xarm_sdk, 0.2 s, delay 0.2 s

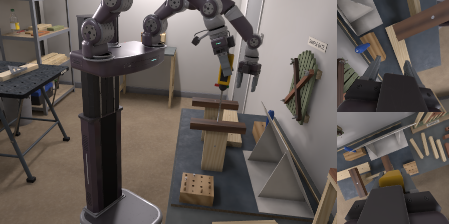R 589 -54 1304, 37 12 -92, 33 -95 0, 46. L 536 321 1134, 0 -2 -100, -100 7 0, 66. Base. Camera 983 -997 1572, -51 76 -41, 81 58 6
right.set_servo_cartesian([588.6, -53.7, 1303.8, 179.8, -22.7, 19.1])
right.set_gripper_position(416)
left.set_servo_cartesian([535.8, 321.1, 1134.4, -179.9, -1.1, -93.9])
left.set_gripper_position(592)
base.move(0.0, 0.0, 0.0)

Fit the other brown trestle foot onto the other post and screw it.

right.set_servo_cartesian([574.2, -24.3, 1304.3, 179.9, -22.8, 23.6])
right.set_gripper_position(328)
left.set_servo_cartesian([535.5, 321.3, 1134.4, -179.9, -1.1, -93.9])
base.move(0.0, 0.1, 0.0)
